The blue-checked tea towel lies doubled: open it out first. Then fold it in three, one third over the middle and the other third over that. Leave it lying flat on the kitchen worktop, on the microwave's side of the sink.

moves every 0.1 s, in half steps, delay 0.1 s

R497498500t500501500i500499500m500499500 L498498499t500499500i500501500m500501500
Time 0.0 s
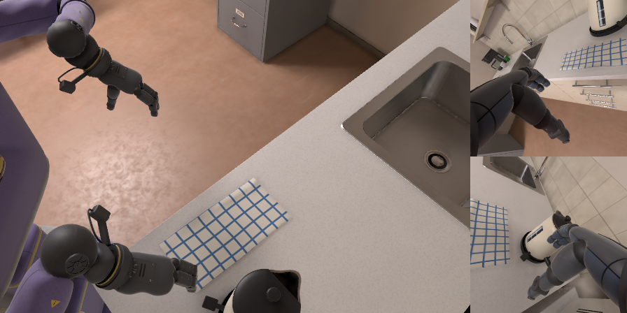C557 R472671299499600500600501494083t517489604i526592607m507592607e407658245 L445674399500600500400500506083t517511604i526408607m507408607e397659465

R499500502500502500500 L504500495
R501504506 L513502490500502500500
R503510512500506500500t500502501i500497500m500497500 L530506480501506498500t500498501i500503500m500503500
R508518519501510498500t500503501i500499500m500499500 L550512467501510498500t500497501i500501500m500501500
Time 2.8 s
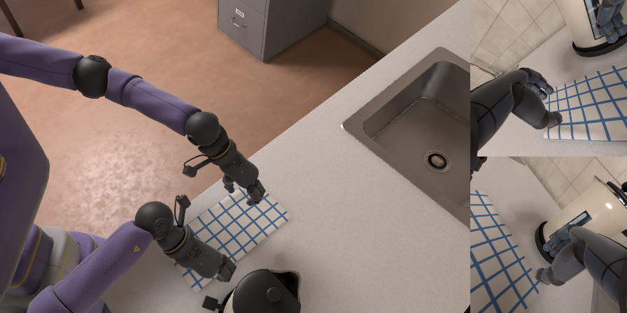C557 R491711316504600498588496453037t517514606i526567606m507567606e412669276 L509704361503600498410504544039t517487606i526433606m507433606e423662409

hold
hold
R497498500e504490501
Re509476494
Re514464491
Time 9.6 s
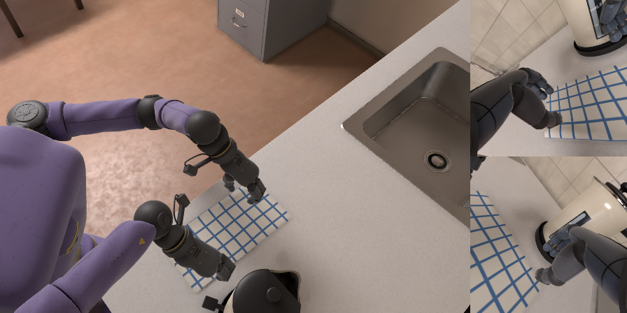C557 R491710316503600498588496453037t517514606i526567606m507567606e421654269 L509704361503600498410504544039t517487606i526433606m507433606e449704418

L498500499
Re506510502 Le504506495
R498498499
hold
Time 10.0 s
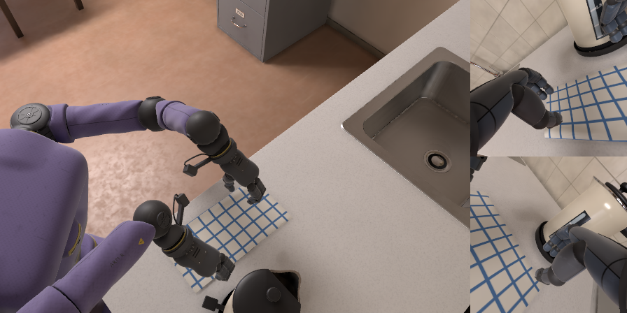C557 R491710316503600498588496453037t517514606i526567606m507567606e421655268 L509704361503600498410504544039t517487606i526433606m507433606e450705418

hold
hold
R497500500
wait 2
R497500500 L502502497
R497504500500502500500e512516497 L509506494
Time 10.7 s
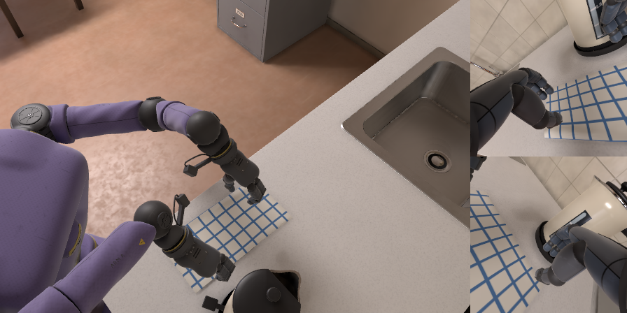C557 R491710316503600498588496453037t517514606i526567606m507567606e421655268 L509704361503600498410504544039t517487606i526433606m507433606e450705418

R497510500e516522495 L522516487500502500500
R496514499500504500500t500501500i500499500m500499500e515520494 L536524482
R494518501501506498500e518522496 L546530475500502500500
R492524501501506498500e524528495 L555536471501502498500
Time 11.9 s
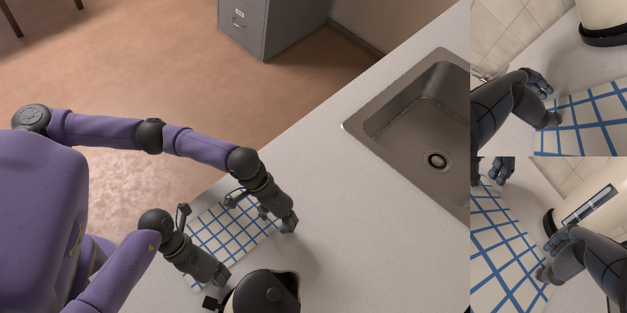C557 R489725317504600498585496447036t517515606i526566606m507566606e429666265 L530723351503600498411503546039t517487606i526433606m507433606e450707400

R501510498 L498506499
L498506499500500500500
hold
hold
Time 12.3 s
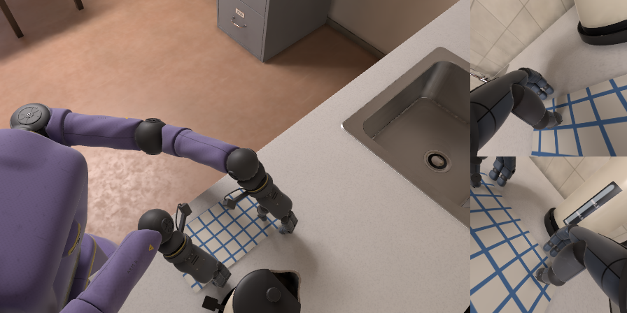C557 R489725317504600498585496447036t516515605i526566606m507566606e429667265 L530724351503600498411504546039t517487606i526433606m507433606e450707400

R500506497502502504500 L498504499502500504500
R498502499504502505500 L498502499504500505500t500497500i500504500m500504500
R497502500502500504500t501507499i500495499m500497499 L496502499t500493499i500505499m500503499
R496504499t500504500i500495500m500495500 L494502501t500496500i500504500m500504500
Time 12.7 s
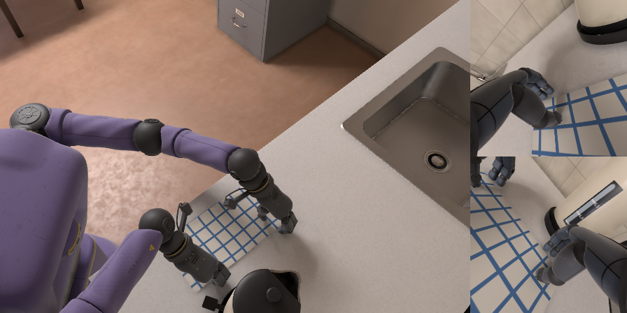C557 R489725318502600499584498446035t517515605i526566606m507566606e429667265 L529724351501600499411501546035t517485606i526434606m507434606e450705398

R496504499t500504500 L493502502t500499500i500501500m500500501
R494504501t500503501i500496501m500496501 L494500501t501491499i500507499m500503500
R494504501500500500500i500496500m500496500 L494500501t501481495i500514496m500508498
R494502501t500504500i500495500m500495500 L493500502t502475492i500519493m500510497
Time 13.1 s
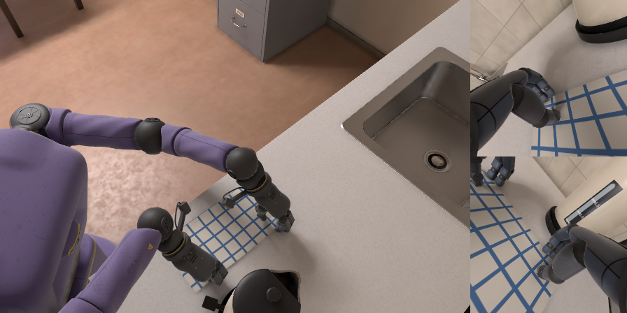C557 R488725318502600499584498446024t517520606i526560607m507560607e429667266 L528724352501600500411501546025t517479605i526438606m507438606e450707400

R494502501t500504500i500495500m500495500 L493500502498500499500t502478492i500517494m500509498
R492502501500500500500t500504500i500495500m500495500 L492498501t501487495i500513495m500505499
R492502501t500504500i500495500m500495500 L492496501t501491497i500511496m500504500
R492502501498500499500t500504500i500495500m500495500 L492496501t501489496i500512496m500504500
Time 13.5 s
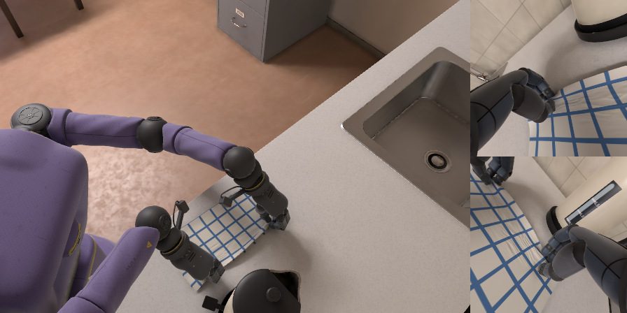C557 R487725319502600499584498447014t517525606i526554607m507554607e429667266 L527724352501600499411502546000t518462601i526449604m507449604e451709403

R492502501t500505500i500495500m500495500 L492498501500500497500t502488495i500513495m500505499
R490502503498500499500t500505500i500495500m500495500 L490498503i500514494m500506498
R492502501t500505500i500495500m500495500 Lt502486494i500515494m500507498
Rt500505500i500495500m500495500 L494496501
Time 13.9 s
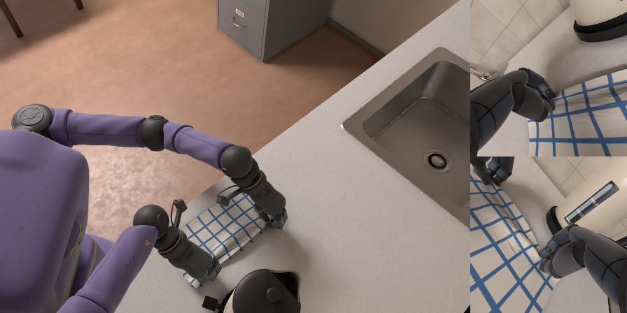C557 R486725320503600498584496446004t517530606i526549607m507549607e429666266 L526724353503600499411503546000t518462601i526450605m507450605e451711406

R494496501t500505500i500494500m500494500 L494492501i500515493m500507498
R495488504t499506500i500494500m500494500 L496484502t502484493i500515492m500508497
R495476506502500501500t499507499i500494499m500494499 L494474505500500503500
R491464508503500502500t500511497i500493497m500495498 L488466509t502483492i500516492
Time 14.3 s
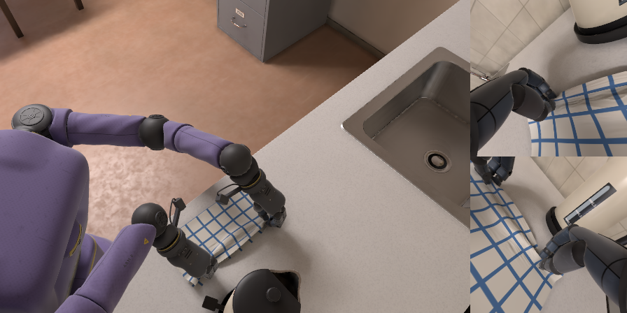C557 R486724320503600498584497447000t517531607i526545608m507545608e429665267 L525722353502600499411503546000t518462602i526451606m507451606e451710406

R486456512502500504500t501522491i500486492m500491495e492484514 L483456512502500501500
R485452516502500504500t503531485i500480487m500487493 L484450515502500501500
R484456518t503532484i500480487 L482456517500500503500m500509497
R486464515 L485464516m500509496
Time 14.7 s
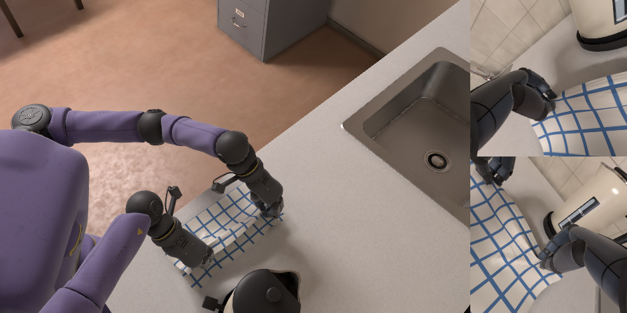C557 R483714323500600500584500446000t517533607i526544607m507544607e426662268 L522713356501600500411501547000t518462603i526451606m507451606e451705407

R488474513 L489474512t502482491i500516491
R491482508t504531485 L491482508i500517491
R495490504
R497496500 L496496502
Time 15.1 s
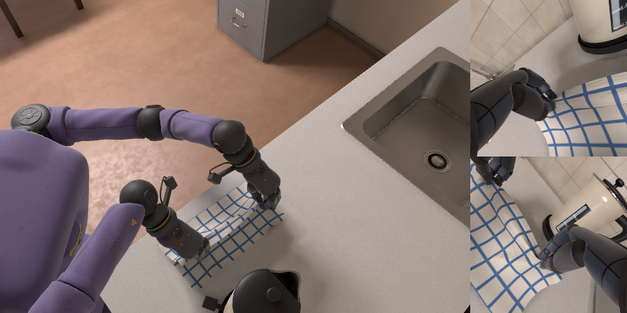C557 R481710326500600500584500446000t517533607i526544607m507544607e425660270 L521708358500600499412500547000t518463603i526451606m507451606e450703409

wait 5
R498500499
hold
hold
hold
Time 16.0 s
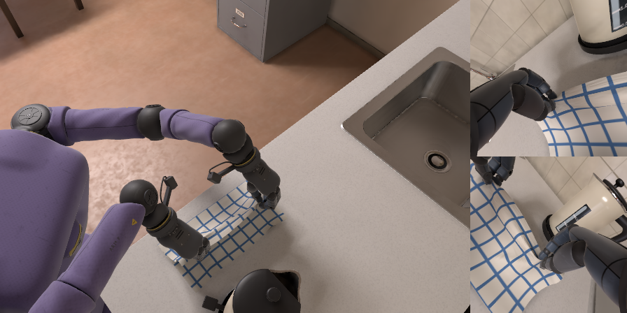C557 R481710326500600500584500446000t517533607i526544607m507544607e425660270 L520708358500600499412500547000t518463603i526451606m507451606e450702409

R493490502 L494490505
R488480509 L490480510
R481468518 L481468518
R475458526 L475458526
R466452535 L467452537
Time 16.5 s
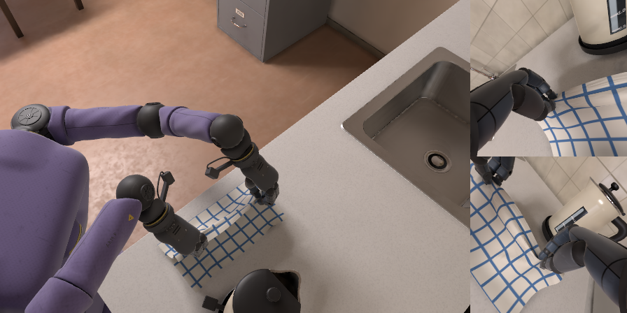C557 R480706328500600500584500446000t517533607i526544607m507544607e424658272 L519705360500600499412500547000t518463603i526451606m507451606e450701411

R460454543e484478538 L459452547
R454468551 L456468552
R452486554 L453486555e491512558
R452510554 L453512555
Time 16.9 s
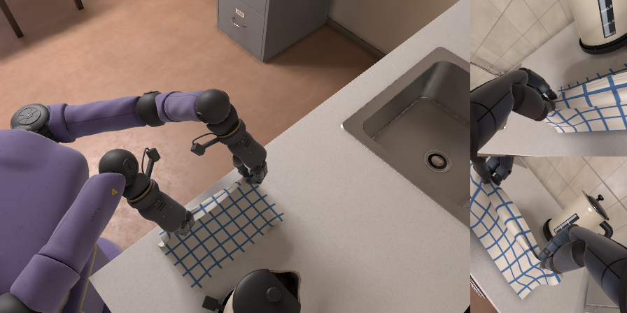C557 R471697338500600500584500446000t517533607i526544607m507544607e420653281 L509696371501600500412501547000t518463603i526451606m507451606e449701423

R452528554 L453528555
R451542551e517522538 L453542552
R454550548e532540537 L453550552
R457554547e532544537 L457556550
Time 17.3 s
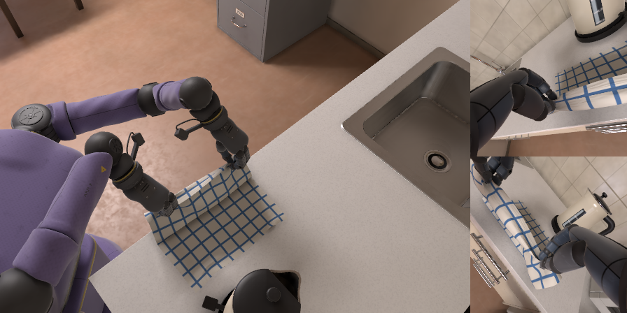C557 R461705350500600500584500446000t517533607i526544607m507544607e423657290 L499703383501600500412501547000t518463603i526451606m507451606e445711438

R458554546e521536541 L459556547
R460554540e511526541 L460552543
R463550535 L464550538
R471540528 L473542530
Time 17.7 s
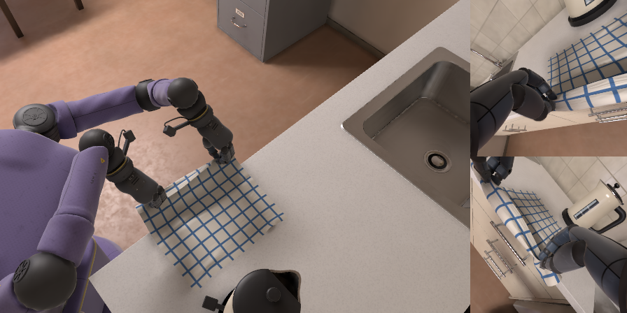C557 R452717360500600500584500446000t517533607i526544607m507544607e425662299 L491715393501600500412500547000t518463603i526451606m507451606e437721450

R477532520 L480534523
R486520512 L486522515
R491512506e510518507 L492512507
R494504501 L496504502
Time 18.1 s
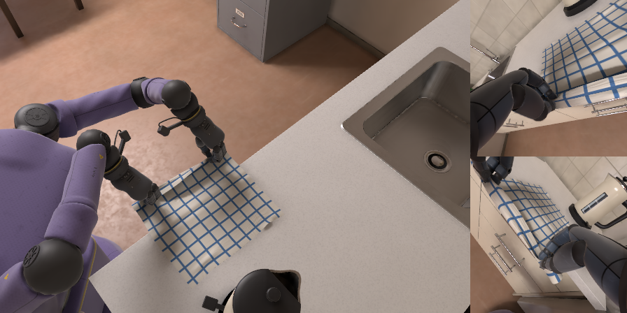C557 R449723364500600500584500446000t517533607i526544607m507544607e426665302 L487721397500600500412500547000t518463603i526451606m507451606e433724454

hold
L498498499
hold
hold
R498498496 L501500498
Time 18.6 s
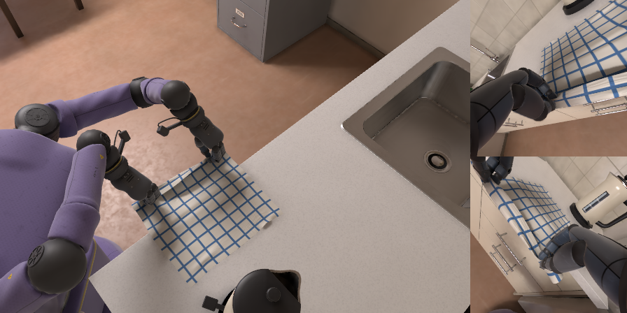C557 R448724365500600500584500446000t517533607i526544607m507544607e427666303 L487722398500600500412500547000t518463603i526451606m507451606e433725455

R498500496e500496500 Le490492500
Re499490502 L500500497e483486502
Re498484503 Le479482502
R498500499e496486505 L498502499499498502500e480484500
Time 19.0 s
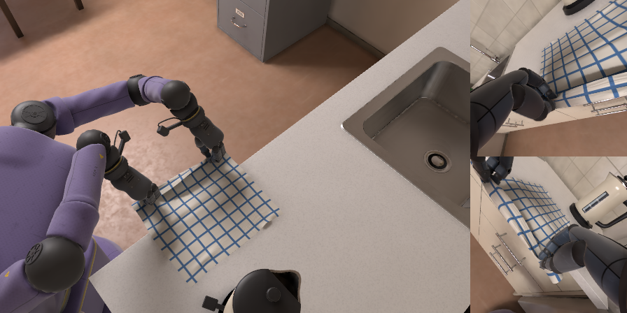C557 R448724365500600500584500446000t517533607i526544607m507544607e426663303 L487722398500600500412500547000t518463603i526451606m507451606e430722455

Re495484504 Le480482500
Re496486502 L498500499500500500500e483484500
R498498496e496488502 L498496499e487486498
R497496498e499492502 Le491490498
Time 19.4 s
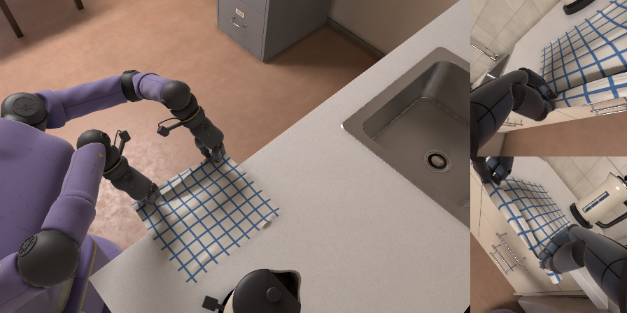C557 R448724365500600500584500446000t517533607i526544607m507544607e425660304 L487722398500600500411500546000t518463603i526451606m507451606e426719456

hold
hold
hold
hold
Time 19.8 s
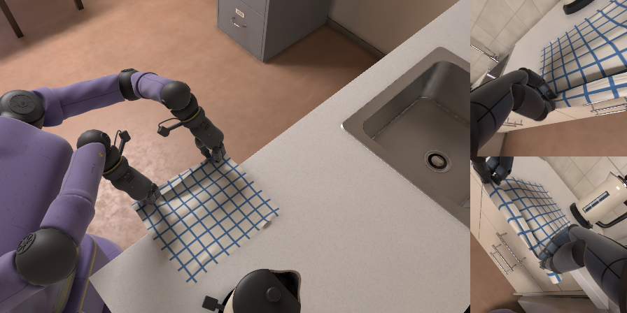C557 R448724365500600500584500446000t517533607i526544607m507544607e424659304 L487723398500600500411500546000t518463603i526451606m507451606e425718456

R498490496 L501486496
R499482494e508508489 L503480492
R503470492e512512484 L508470486
R507464488e514514481 L513462482
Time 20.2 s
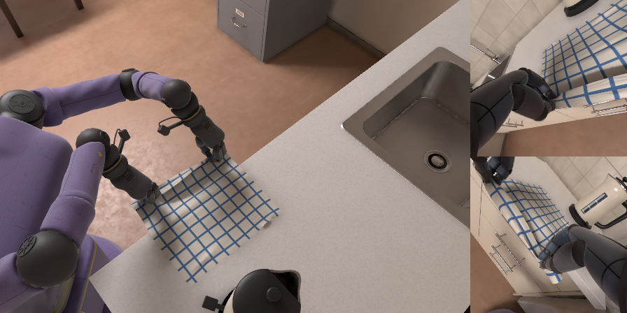C557 R449722364500600500584500446000t517533607i526544607m507544607e425659303 L488720397500600500411500546000t518463603i526451606m507451606e426717455

R513458480e515512474 L520456473
R519456472 L527454465501500498500
R526466462 L531464459
R533478457 L534478455
